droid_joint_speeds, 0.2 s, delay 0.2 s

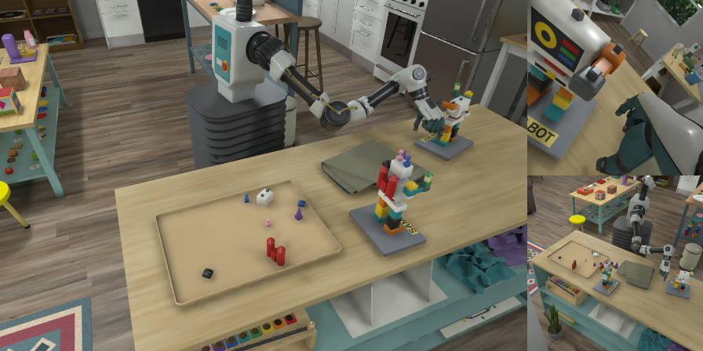R joints 30 52 86 13 -100 68, 451 -637 104, 0 0 -100, 14 -99 0, 52, tips 15 1 124, 15 93 126, 6 44 74, -10 40 66, -22 39 59. Torso joints 262. Base. Camera -698 -1320 833, 41 67 -62, 85 -53 -1

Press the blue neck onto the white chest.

[-0.03, 0.03, 0.04, 0.03, -0.01, 0.03, 0.46, 0.000, 0.000, 0.000, 0.000, 0.000, 0.000, 0.000, 0.000, 0.000, 0.000, 0.000, 0.000, 0.000, 0.000, 0.000, 0.000, -0.011, 0.012, -0.07]
